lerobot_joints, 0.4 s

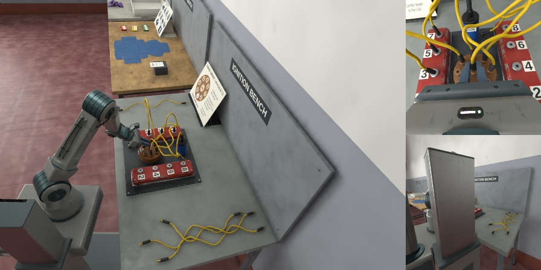R joints 53 38 34 128 -112 56 -33, 457 -323 144, 18 -73 -66, -97 -24 -1, 14. Torso joints 563. Base. Camera -518 -511 1210, 70 -8 -71, -3 -100 9
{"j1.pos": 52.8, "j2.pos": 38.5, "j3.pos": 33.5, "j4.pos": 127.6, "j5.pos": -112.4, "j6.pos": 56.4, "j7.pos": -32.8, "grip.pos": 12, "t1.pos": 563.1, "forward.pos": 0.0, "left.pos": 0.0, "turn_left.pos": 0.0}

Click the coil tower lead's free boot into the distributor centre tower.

{"j1.pos": 52.2, "j2.pos": 40.0, "j3.pos": 32.9, "j4.pos": 127.6, "j5.pos": -113.9, "j6.pos": 57.3, "j7.pos": -31.2, "grip.pos": 0, "t1.pos": 563.1, "forward.pos": 0.0, "left.pos": 0.0, "turn_left.pos": 0.0}
